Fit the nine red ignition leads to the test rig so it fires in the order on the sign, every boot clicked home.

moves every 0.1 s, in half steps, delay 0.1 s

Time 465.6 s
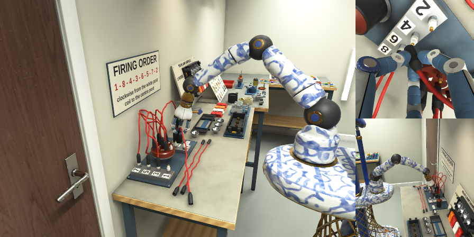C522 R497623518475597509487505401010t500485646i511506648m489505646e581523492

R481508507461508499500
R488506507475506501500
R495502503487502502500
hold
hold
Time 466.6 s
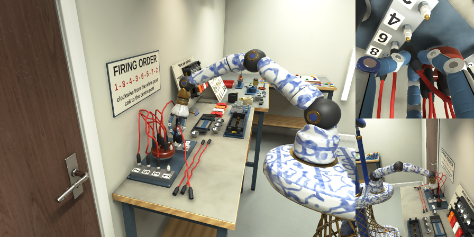C522 R494625519477596484481480404010t500485646i511506648m489505646e581537504

R501524502495500495500
R502522501499500498500
R498520499504500499500
R499514502515500500500
R499510504525502499500
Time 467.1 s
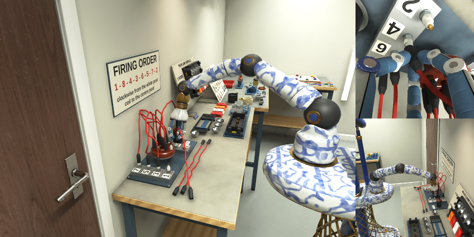C522 R494631520480597483481480404010t500485646i511506648m489505646e578542505

R498510506527502499500
R498512508525502499500
R497510510517500499500t500528482m537483467
hold
R499510510
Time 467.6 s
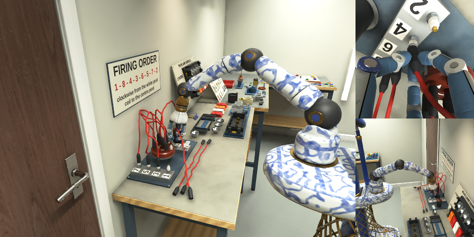C522 R494631520480598501480497402010t500486646i510507647m488505646e575535499

hold
hold
hold
R498518514
R498526516
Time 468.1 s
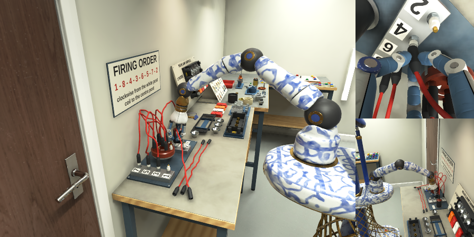C522 R494631520480598501480497402010t500486646i510508646m488505646e575535498

R498534514t500528480i464477466m537481467
R501538513
R499534510
R497528510502502501500t500527482i469473469
R495526509
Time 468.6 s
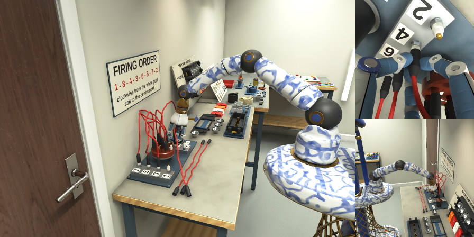C522 R494634521480598501481497402010t500488644i504512644m485500646e575537499

hold
hold
hold
hold
hold
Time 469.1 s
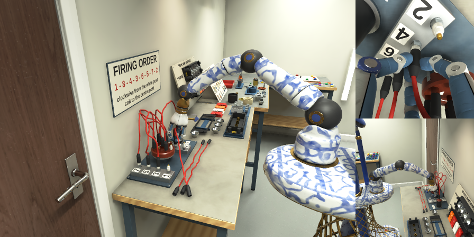C522 R494634521479598501481497402010t500488644i504512644m485500646e575537499

R497508503
R498492499t500522486i474475476m537488473
R498490499t500519489i477476480m533490478
R500492500t500518490i480478483m531492481
Rt500516491i482479485m530493483
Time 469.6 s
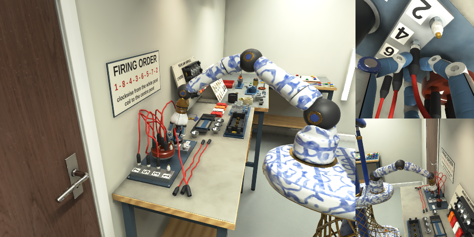C522 R494633521480598501480497402011t500488645i504512644m484499646e575536499

Ri483480486m529494484
Rt500515492i484481487m528494485
R499494502
Rt500509496i489489493m516495492
Rt500502499i498498499m503499499
Rt500499500i500501500m499500500
Rt500499499i501501499m499501499
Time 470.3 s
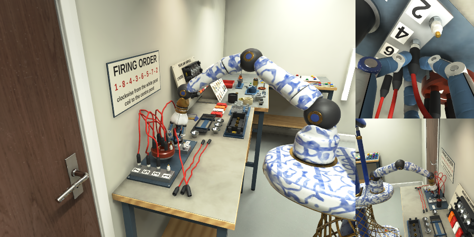C522 R494633521480598502480497402013t500486646i505512646m483499647e575535499

Rt500498499i501500499m499501499
Rt500498499i501500499m498502499
Rt500492501i510501500m494507500
Rt500493501i512502500m496509500
Rt500495501i512499501m498508500
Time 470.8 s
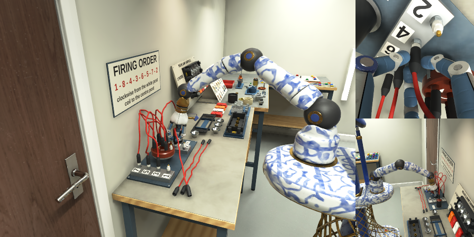C522 R494633521480598502480498402019t500483645i508514645m481502647e575535498

Ri507498501m501506500
Ri503497501
hold
R500496500m501501500
R504488501i500499500
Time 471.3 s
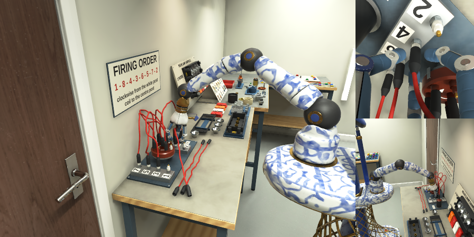C522 R494633521480598502480498402030t500478646i520512647m480511647e575535498

R506474508
R511460520
R520452531
R535452537500506500500
R551456527498514499500
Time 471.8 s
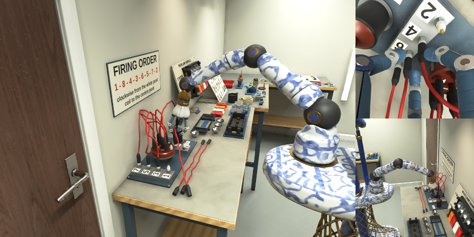C522 R497624525480598502479498402029t500478646i520512647m480511647e579532499

R565464504496522499500
R569474484494528498500e550446485
R556482470493534496500e537454479
R541488464493538496500
R534492462491538493500
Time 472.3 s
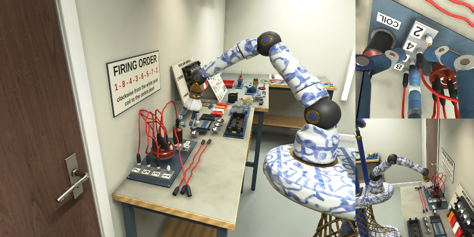C522 R512617524481598503457494410029t500478646i520511647m480511647e590520496

R529492463491536495500
R529494465491536495500
R526494468493534496500
R519496476495526496500
R513496485497516497500
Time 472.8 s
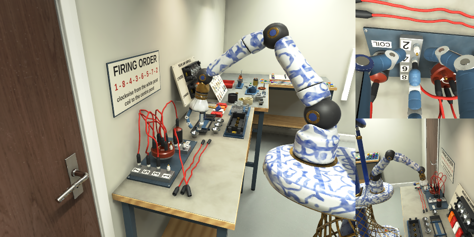C522 R520615515485599502430491429029t500478646i520511647m480511647e593512488

hold
hold
hold
R500502494496506499500
R501502484492512500500
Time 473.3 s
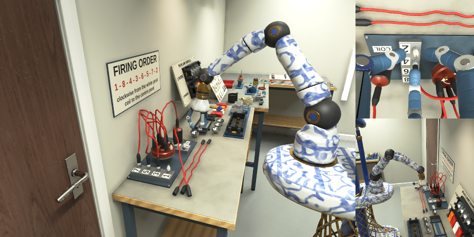C522 R521615513486599501427490433029t500478646i520511647m480511647e593511487

R500504471486524498500
R499506458482534497500
R501508446476544495500
R501510438473550494500
R500510435471552492500
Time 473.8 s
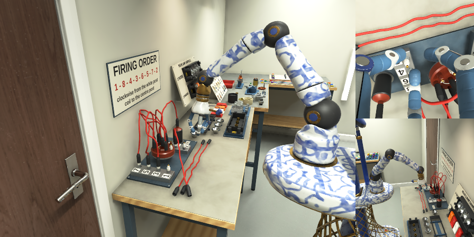C522 R521617503487599490411484459029t500478646i520511647m480511647e592510486

R498512435472552490500
R496512434472552488500
R495512436471552485500
R493512438471550484500
R490514439472550482500
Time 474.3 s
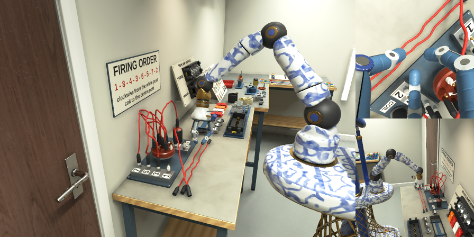C522 R520620485487595472401489508029t500478646i520511647m480511647e590511484

R488516438472550482500
R486518438471548479500
R483520441471548477500
R481522443472546475500
R478528440474544476500
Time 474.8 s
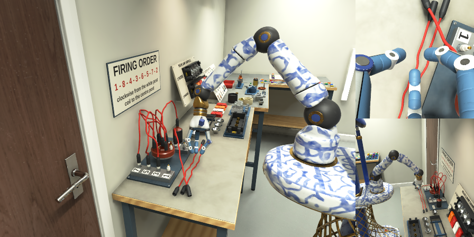C522 R517624469488588454415514550029t500478646i520511647m480511647e583515485

R474532437476540476500
R474534438479534479500
R474534445482528482500
R481528457489518488500
R487520471493510494500
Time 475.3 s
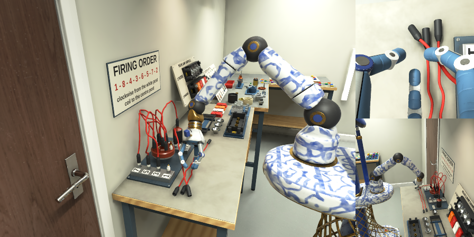C522 R510633453488580442438540568029t500478646i520511647m480511647e574523485

R494508486
R497502495498502499500
hold
hold
R500508494503502497500
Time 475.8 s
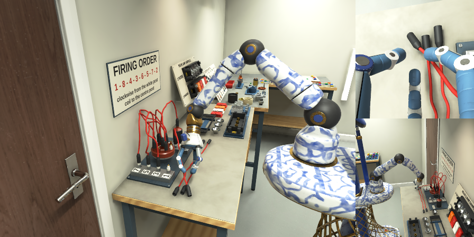C522 R509634450487579440441543569029t500478646i520511647m480511647e571526485

R498518487504504493500
R494532476504508487500
R492542469504510485500
R492544469504510485500
R493538473503508488500
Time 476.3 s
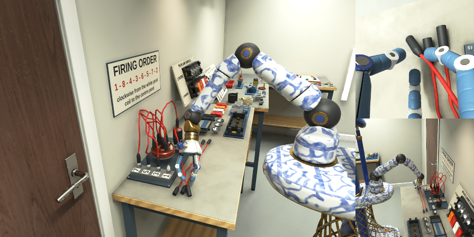C522 R507642445491582443450546573029t500478646i520511647m480511647e566529482

R495528480504506493500
R498520485
R499514489
R500510494
hold
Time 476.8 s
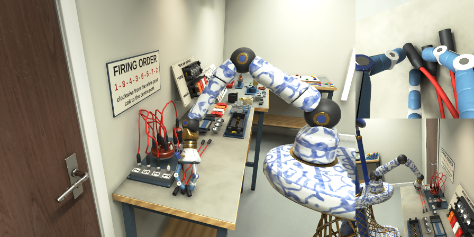C522 R506647441493583445454546576027t500478646i518508645m480511647e561533478

Ri502505502
Ri504507503
Ri505508504
Rt500502500i502505503m502499500
Rt500504500i499503503m504497500
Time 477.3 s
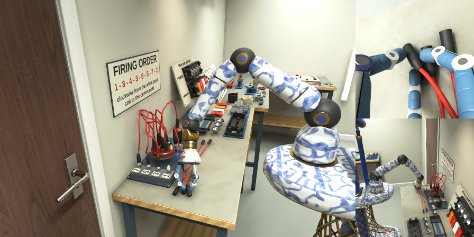C522 R506648441493583445454546576026t500478646i517507644m480511647e561533478

Rt500504500i498502502m504497500
Rt500504500i498502502m505497500
R499502498t500504500i498502502m505498500
Rt500504500i498502502m505498500
Rt500505498i496500499m508496496
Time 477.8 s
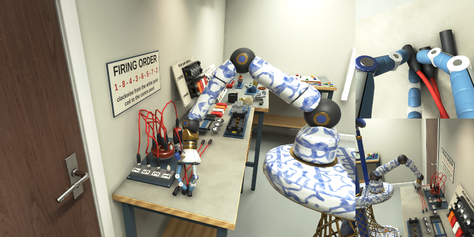C522 R506648441493583445454546576016t500483647i512504645m485509647e561533478

Rt500516491i482492489m522487485
Rt500526483i471486476m533481472
Rt500528481i468484472m535480469
Rm534480470
Rt500526483
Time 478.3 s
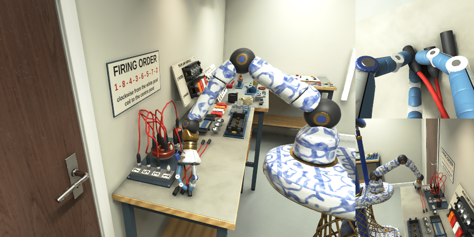C522 R506648440493583445454547576011t500486645i511503644m487508646e561533478

hold
hold
R499500502500500500500
R499494504502498501500
R498484508503496503500
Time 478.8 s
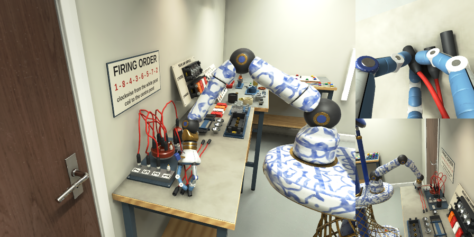C522 R506648440493583445455547576011t500486645i511503644m488508646e561533478

R497468512509494507500
R497452518514490508500
R494444521520484510500
R491446524524480511500t500525484i468486473m533479470
R489452524528476512500
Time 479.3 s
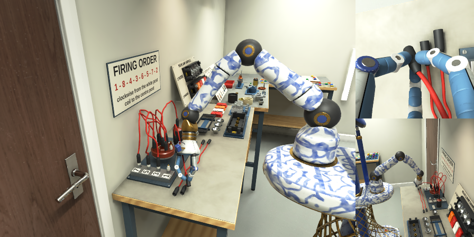C522 R505638445492588454445535576011t500486645i511503644m488508646e564525474

R489458524530474513500
R489460524530474511500
R489462524530474511500
R489462524530474511500
R490462522530474513500
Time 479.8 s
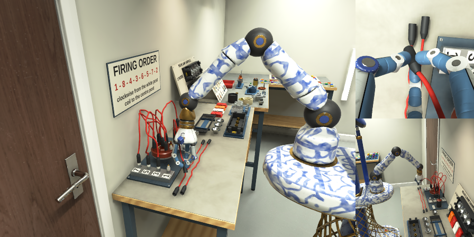C522 R502627452490597476426509567011t500486645i511503643m488508646e569515463

R489464524528474512500
R488464526528474510500
R484466529527472508500
R479468529526470505500
R474470532524468503500
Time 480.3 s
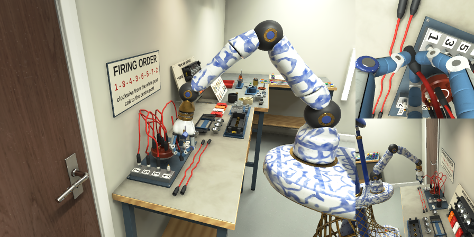C522 R499618459484599497412487546011t500486645i511503643m488508646e573510455

R472470534523466500500
R469474535521468500500
R467476536520472502500
R460482539516482502500
R454488539513492504500
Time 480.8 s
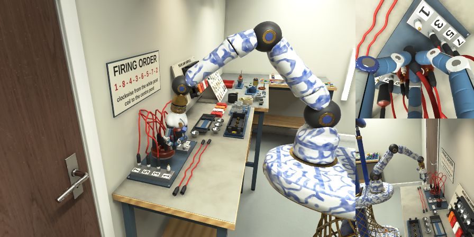C522 R491611469482598512404480518011t500486645i511503643m488508646e572511454

R449496542510504503500
R451502542507512506500
R454508545502518507500
R460512545500522506500i467487473m533478470
R467516543500520506500t500526483i469485474m534480470
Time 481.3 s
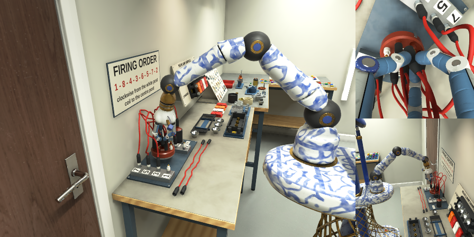C522 R478611480480596518406476524011t500486645i511503643m488508646e564518456

R474518534500516506500
R485516525501510504500
R491512516
R496506507
hold
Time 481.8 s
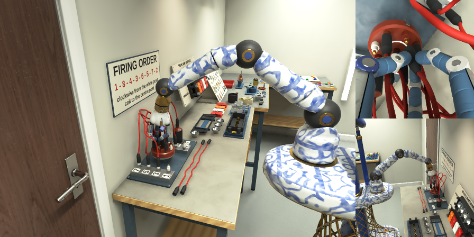C522 R473615487479596521410473533011t500486645i511503643m488508646e559525458

R500500500
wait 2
R502508499499502502500
R505516497499502504500
R505520497501502504500
R504522499
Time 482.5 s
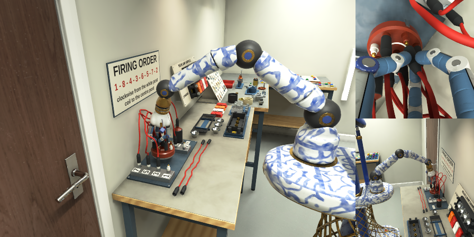C522 R473616487478595521410472534011t500486645i511503643m488508646e559525458

R504520499500502494500
R506518500498502485500
R504514499497502480500
R505512497498500479500
R504512499498500485500
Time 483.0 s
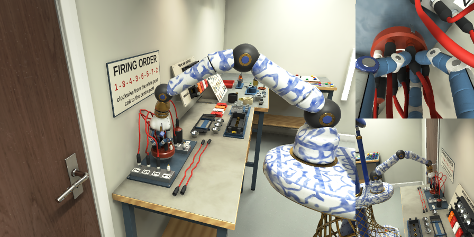C522 R474620487485597521409478535010t500486645i511503643m489509645e556529458

R504510501
hold
Rm529477473
hold
hold
